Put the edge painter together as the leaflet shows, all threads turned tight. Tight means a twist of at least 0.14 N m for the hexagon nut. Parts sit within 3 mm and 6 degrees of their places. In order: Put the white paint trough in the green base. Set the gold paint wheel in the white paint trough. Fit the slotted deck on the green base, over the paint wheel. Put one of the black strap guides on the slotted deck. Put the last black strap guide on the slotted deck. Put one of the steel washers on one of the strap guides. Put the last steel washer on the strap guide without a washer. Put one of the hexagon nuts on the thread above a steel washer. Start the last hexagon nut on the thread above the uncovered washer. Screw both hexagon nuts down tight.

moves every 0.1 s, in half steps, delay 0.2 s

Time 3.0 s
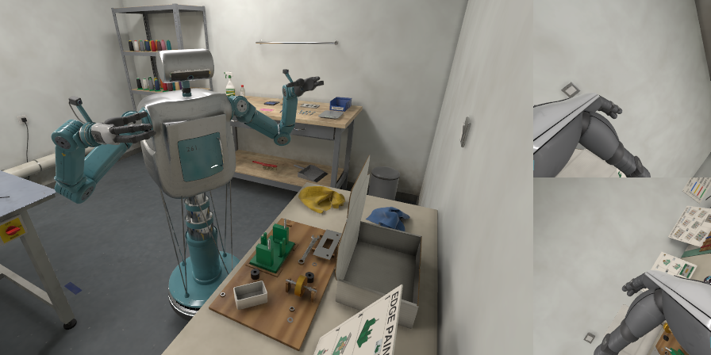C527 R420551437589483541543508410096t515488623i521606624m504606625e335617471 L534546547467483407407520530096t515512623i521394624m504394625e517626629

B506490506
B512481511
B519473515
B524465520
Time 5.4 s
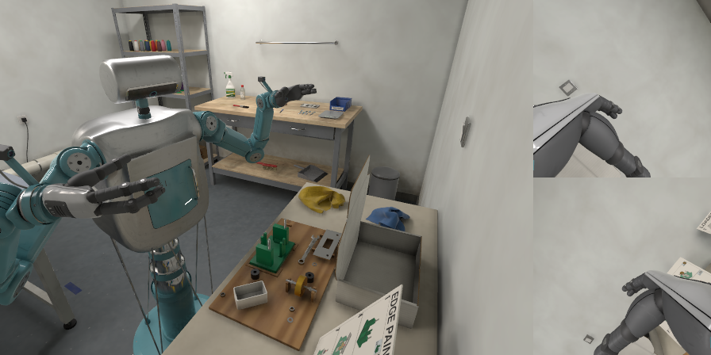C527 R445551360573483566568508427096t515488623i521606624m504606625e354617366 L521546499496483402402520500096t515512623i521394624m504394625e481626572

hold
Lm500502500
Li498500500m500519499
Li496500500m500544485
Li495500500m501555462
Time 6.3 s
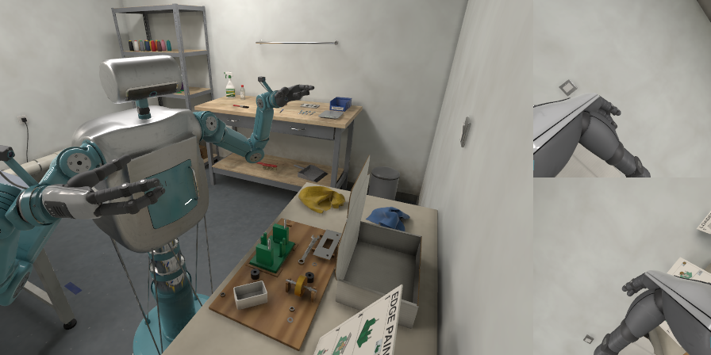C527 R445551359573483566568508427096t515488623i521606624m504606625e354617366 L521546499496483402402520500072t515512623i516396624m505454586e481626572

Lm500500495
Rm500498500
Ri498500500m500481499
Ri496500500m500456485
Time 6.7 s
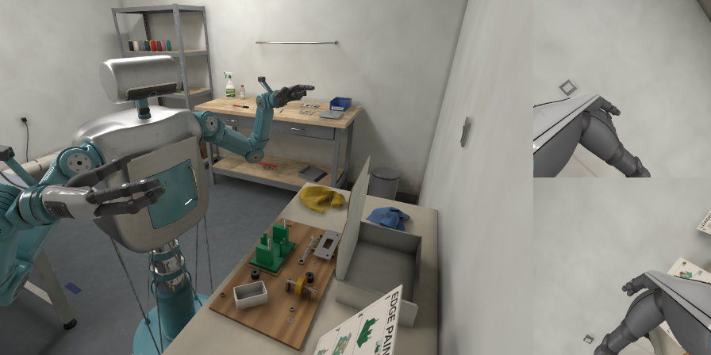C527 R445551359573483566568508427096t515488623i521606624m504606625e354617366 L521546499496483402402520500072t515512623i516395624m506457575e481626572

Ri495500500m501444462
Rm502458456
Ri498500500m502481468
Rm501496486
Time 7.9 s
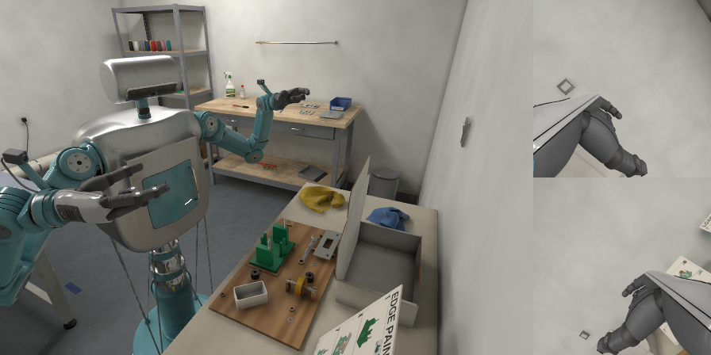C527 R450556362572489568569507428053t515499624i515592625m506544574e355617366 L520550495493489401403523504055t515501624i515406625m506456574e480626572

R567578534473490518500t500513500i500487500 L473568436528516483500t500487501i500513501m500500498
R569580535473490518500t500512500i500495500 L473570436529516482500t500495500i500505500m501500500
R570580534473490518500t500509500i500495500 L473570436529514482500t499500500i500498500m500500501
R570578534472490517500t500500499i500496500 L473570436529514482500t500505499m500500501
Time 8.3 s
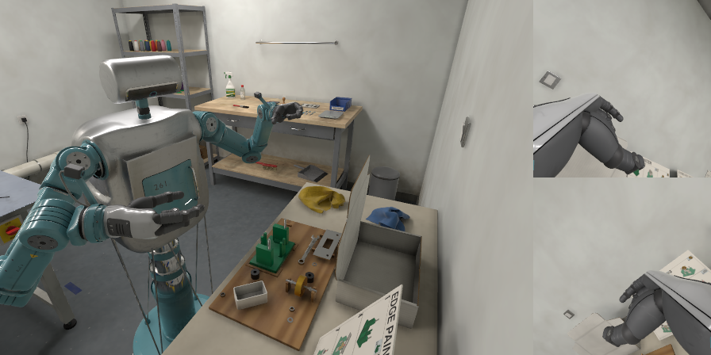C527 R463573368567511574574503433030t515514624i515576625m506544574e361618366 L514565482483510402408533520042t515493625i515415626m506456573e478627573

R569578532472490517500t500507499i501486498m500500498 L471568435529514482500
R569578535473490518500t500501500i500498500m500500501 L473568433529514482500
R569578535473490518500t500508499i500494499m500500499 L473568433529514482500
R570580534473490518500t500499501i499505501m500500501 L471570435529514482500
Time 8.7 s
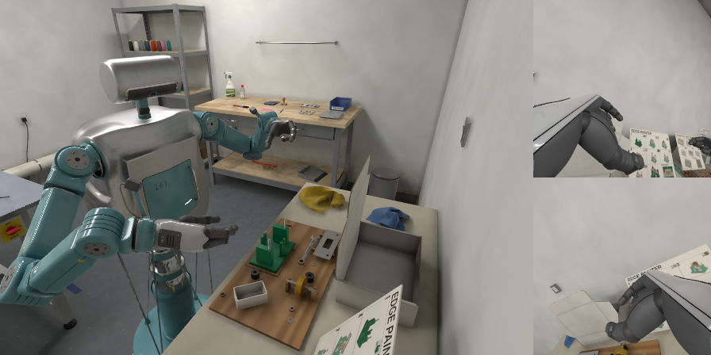C527 R478591376558534574579499438019t515521624i516568625m506544573e371619366 L507581468476534409415539537047t515496624i515411625m506456574e481624573

R570580534472490517500 L471570435529514482500
R570578537472490517500 L471570432531514483500
R570578537473492518500i500502500 L471570432531514483500
R570578537473492518500 L470570433529514482500
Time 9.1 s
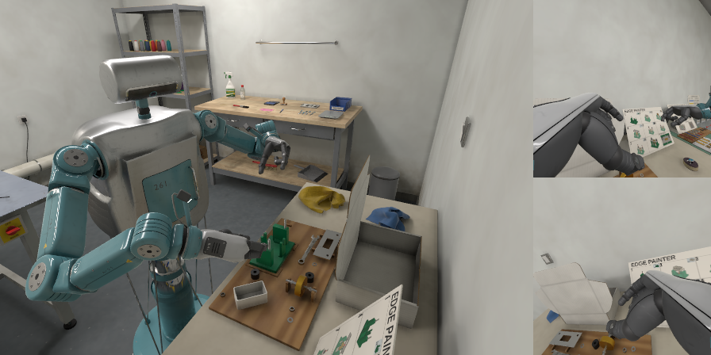C527 R493609383546555569584498445020t515522625i515571625m506544574e384619369 L501597454473556421425540554048t515496624i515411625m506456574e488622567

R567576534474490515500 L470570433529514482500
R562570531475492514500 L470570433529514482500
R549556526481494512500 L469570432529514482500
R532538517488496508500 L469570432529514482500
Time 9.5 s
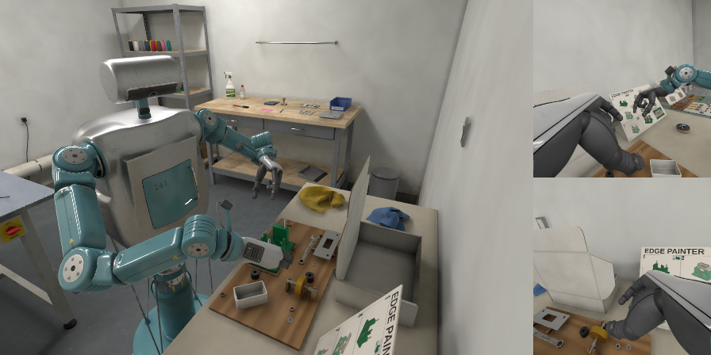C527 R507626390533573560588499452022t515521625i515572625m506544574e399618374 L495613440474575439437535569048t515496624i515411625m506456574e494625551

R516520509493498504500 L469570432529516482500
L469570432529516482500
L469570432528514480500
L467572430527514482500
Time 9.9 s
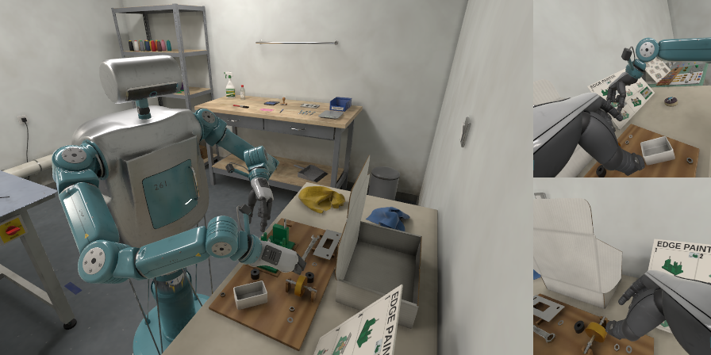C527 R513634393528579555589500455022t515521625i515572625m506544574e407617378 L488629426480589459450526583048t515496624i515411625m506456574e496626533

L467572430528514483500
L469572432529514482500
L470568436527512482500
L472562442524512484500
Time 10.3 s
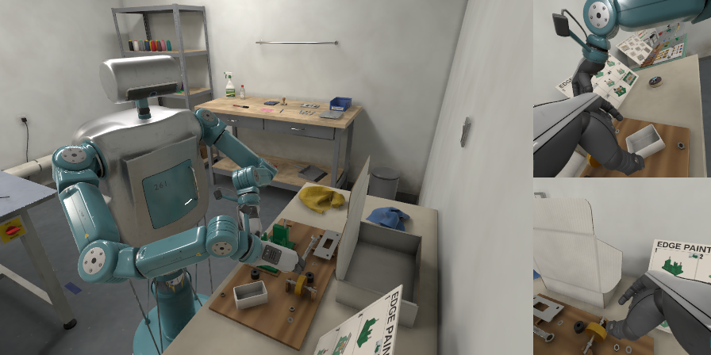C527 R513634393528579554589500454022t515521625i515572625m506544574e407617379 L482644412489598481462513592048t515496624i515411625m506456574e493626514

L479548455519510488500
L486530469512506492500
L492516485504502496500
L498506494
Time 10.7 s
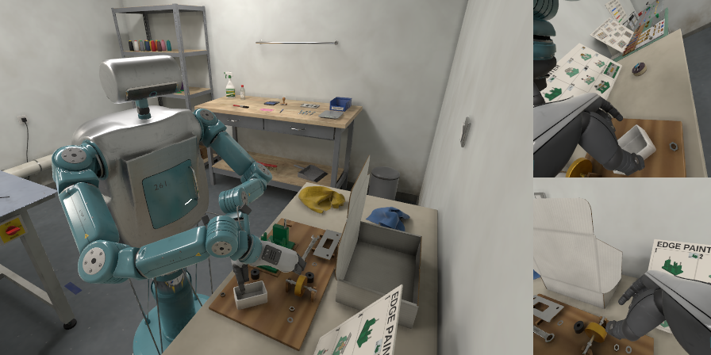C527 R513634393528579554589500454022t515521625i515572625m506544574e407617379 L477657402499600499470501596048t515496624i515411625m506456574e488624497

L499504499500500500500
hold
L499500499
hold
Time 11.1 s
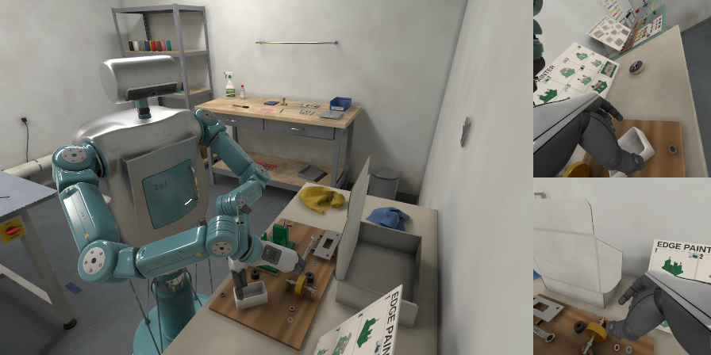C527 R513634394528579554589500454022t515521625i515572625m506544574e407617379 L477658401500600500471500596048t515496624i515411625m506456574e486623494

hold
L500502500
L500508500
L501518499501500499500
L501530499
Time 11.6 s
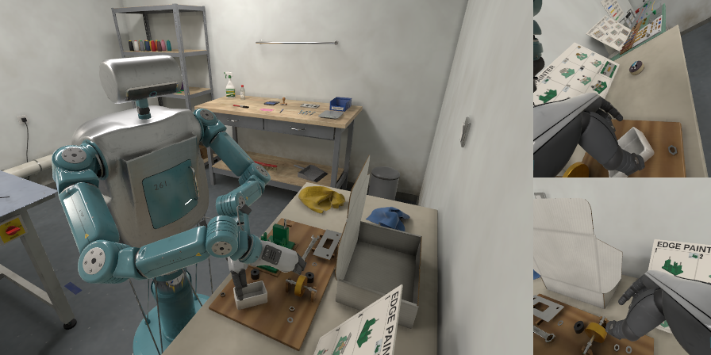C527 R513634393528579554589500454022t515521625i515572625m506544574e407617379 L476658400500600500471500596048t515496624i515411625m506456574e486623494

L501538499
L500534500
L500524500
L500512500
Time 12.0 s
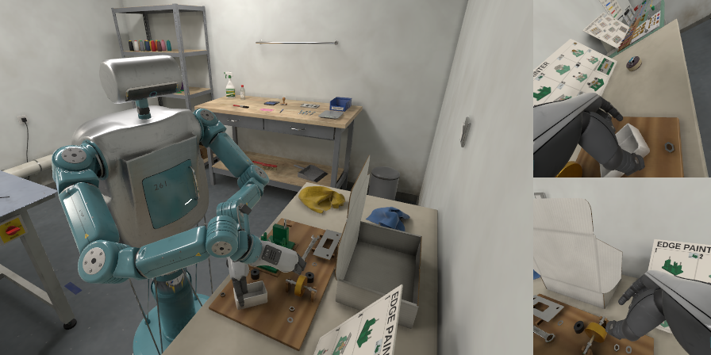C527 R513634393528579554589500454022t515521625i515572625m506544574e407617378 L477665400500600501471500596048t515496624i515411625m506456574e485625494

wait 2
Lt500495500i500502500
Lt500493500i500505500
Lt500493500
Lt500494500i500505500
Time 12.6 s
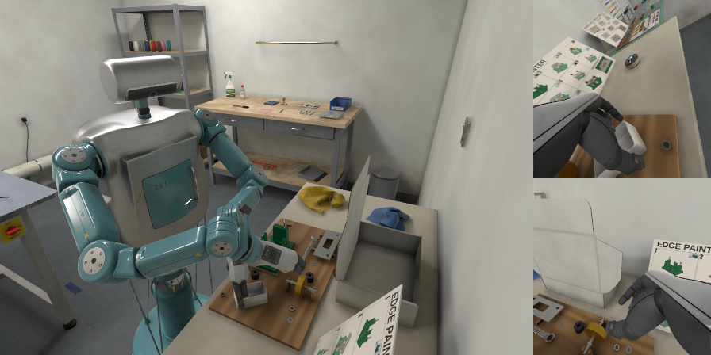C527 R513634393528579554589500454022t515521625i515572625m506544574e407617378 L477667400500600500471500596047t515495624i515411625m506456574e484627495

Lt500495500i500505500
Li500505500
Lt500496500i500505500
Li500505500
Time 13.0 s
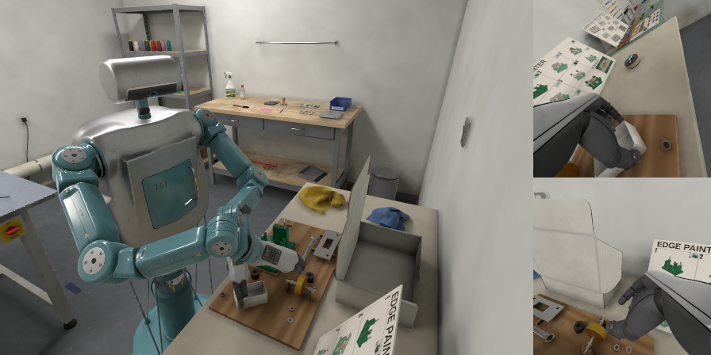C527 R513634393528579554589500454022t515521625i515572625m506544574e407617379 L477667400500600500471500596036t515488624i515417625m506456574e484627495

Lt500501500i500501500
Lt500495500i500506499m500500499
Lt501487499i501513498m500500497
Lt501481497i502518497
Lm500500497
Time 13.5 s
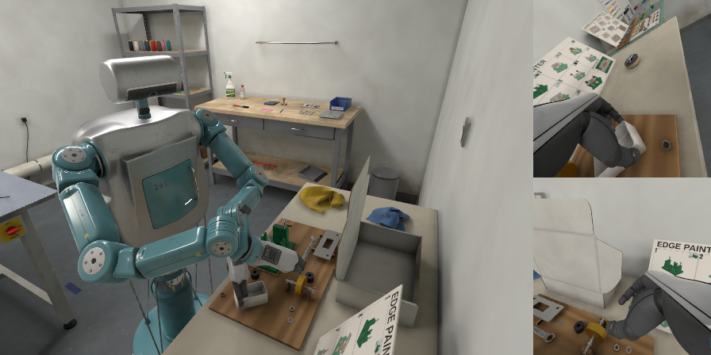C527 R513634393528579554589500454022t515521625i515572625m506544574e407617379 L477667400500600500471500596032t515486624i515422625m506456574e484627495

Lt501480497i502519497m500500497
Lm500500497
Lm500500497
Lm500500497
L500498500
